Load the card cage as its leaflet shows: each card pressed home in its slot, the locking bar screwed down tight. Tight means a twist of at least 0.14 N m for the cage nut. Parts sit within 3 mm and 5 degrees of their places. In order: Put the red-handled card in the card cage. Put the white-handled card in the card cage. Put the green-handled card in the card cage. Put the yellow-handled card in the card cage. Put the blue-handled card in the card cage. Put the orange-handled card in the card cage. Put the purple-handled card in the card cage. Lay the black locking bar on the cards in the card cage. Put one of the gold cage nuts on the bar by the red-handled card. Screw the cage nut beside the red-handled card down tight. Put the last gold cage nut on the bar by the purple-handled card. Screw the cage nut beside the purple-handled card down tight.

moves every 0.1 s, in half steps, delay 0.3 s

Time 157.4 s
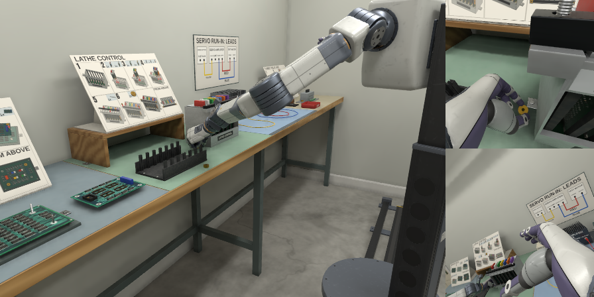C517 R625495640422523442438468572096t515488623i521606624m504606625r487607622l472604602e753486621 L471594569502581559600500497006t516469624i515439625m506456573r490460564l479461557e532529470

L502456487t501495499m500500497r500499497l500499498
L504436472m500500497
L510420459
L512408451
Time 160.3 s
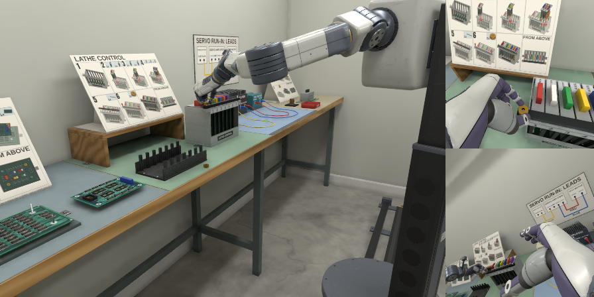C517 R625495639422523442438468572096t515488623i521606624m504606625r487607622l472604602e753485621 L481549568502586552600500496007t516469624i515439626m506456566r490458559l479459553e526509462

L500500507463500501500t500493498i501506498
L500500507464500503500t500492498i501507498m500499499
L500500507464500503500t500491498i501508498m500499498r500499499l500500499
L500500507463500501500t501490497i501509497r500499498l500499498
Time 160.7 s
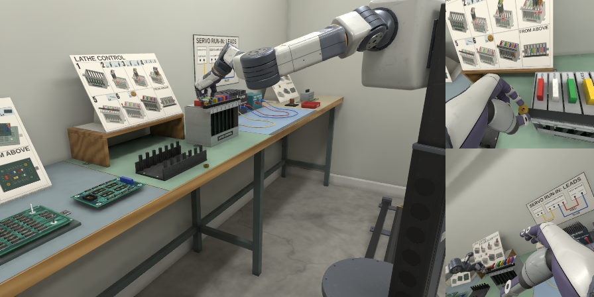C517 R625495640422523442438468572096t515488623i521606624m504606625r487607622l472604602e753485621 L481549569502596528600500496007t516469624i515439626m506456566r490458559l479459553e523512473

L500500507466506502500t501489497i502510497m500500498
L499502505479538503500t501490497i501509497r500499498
L499502503492574502500t501494498i501505498r500500499
L499500498500596500500t501495499m500500501r500500501l500501501e502468433
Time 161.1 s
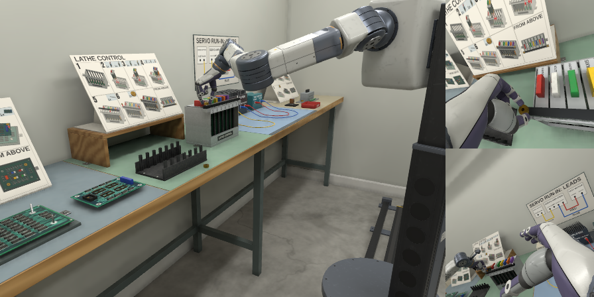C517 R625495640422523442438469572096t515488623i521606624m504606625r487607622l472604602e753485621 L481548569501600507600500495007t516469624i515439625m507455565r490457557l478459552e521514482

L500500500500600500500t501493498
L499502503500598500500t500492498i501508498
L499500503502598499500t499491498i501510498m500500499r500500499l501499500
L498500501502598499500t499490497i502511497l501499499
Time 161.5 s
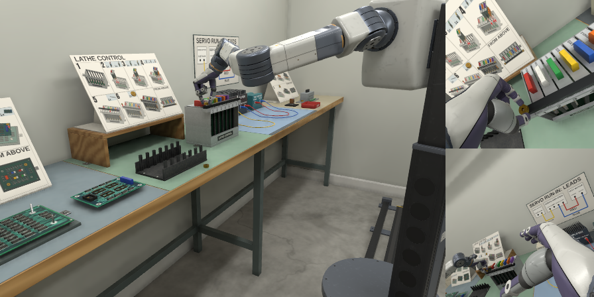C517 R625495639422523442438468572096t515488623i521606624m504606625r487607622l472604602e753486621 L481549569501600499585499447007t517469624i516438625m507456564r490457557l478459552e521510477

L498500501503594501500t499489497
L499500503503566501500m500499499l500500499
L499500503503530501500r500499499
hold
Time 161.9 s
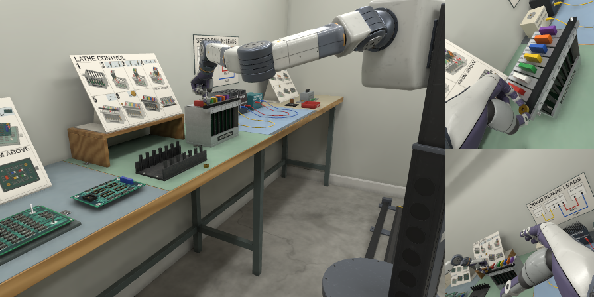C517 R625495640422523442438468572096t515488623i521606624m504606625r487607622l472604602e753486621 L481549569500600499526499403006t517469624i516439625m507456563r490457557l479458551e521507474

L500500500500502500500
hold
Lt499492498i500507498
Lt499495499i500504499
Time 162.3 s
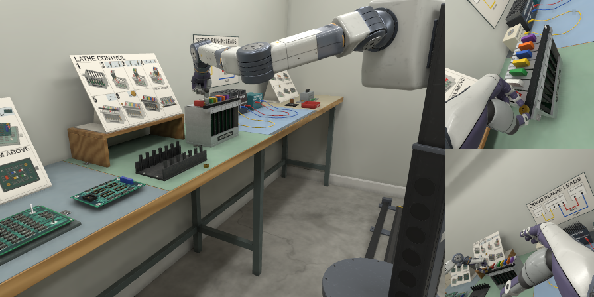C517 R625495639422523442438468572096t515488623i521606624m504606625r487607622l472604602e753486621 L481548570500600500513500401007t517469624i516439625m507455563r490457556l478458551e521508475

Lt500499500i500501500
Lt500501500i500498500
Lt500503500i500496500
Lt499507500i500492500m500500502r500501501l500501501
Lt499518499i500484500r500500503
Lt499514500m500501506r500501504l501502505
